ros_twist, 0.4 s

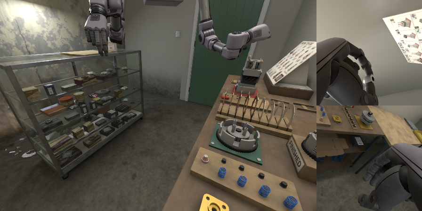R 429 -317 1087, 0 0 -100, 100 0 0, 24, tips 15 27 124, 22 66 126, 5 66 125, -11 41 66, -27 38 60. L 273 525 1149, -75 66 0, -64 -71 -29, 3, tips 16 -33 108, 22 -57 110, 5 -45 63, -12 -43 56, -28 -40 51. Base. Camera 1042 -188 1143, -88 14 -46, 15 99 1

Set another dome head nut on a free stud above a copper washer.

right_twist: {linear: {x: 0.000, y: 0.000, z: 0.000}, angular: {x: 0.00, y: 0.00, z: 0.00}}
right_gripper: {position: 0.024}
right_thumb: {thumb_x: 0.000, thumb_y: 0.000, thumb_z: 0.000}
right_index: {index_x: 0.000, index_y: 0.000, index_z: 0.000}
right_middle: {middle_x: 0.000, middle_y: 0.000, middle_z: 0.000}
right_ring: {ring_x: 0.000, ring_y: 0.000, ring_z: 0.000}
right_little: {little_x: 0.000, little_y: 0.000, little_z: 0.000}
left_twist: {linear: {x: 0.000, y: 0.000, z: 0.000}, angular: {x: 0.00, y: 0.00, z: 0.00}}
left_gripper: {position: 0.000}
left_thumb: {thumb_x: 0.000, thumb_y: 0.000, thumb_z: 0.000}
left_index: {index_x: 0.000, index_y: 0.000, index_z: 0.000}
left_middle: {middle_x: 0.000, middle_y: 0.000, middle_z: 0.000}
left_ring: {ring_x: 0.000, ring_y: 0.000, ring_z: 0.000}
left_little: {little_x: 0.000, little_y: 0.000, little_z: 0.000}
cmd_vel: {linear: {x: -0.020, y: -0.025}, angular: {z: 0.005}}
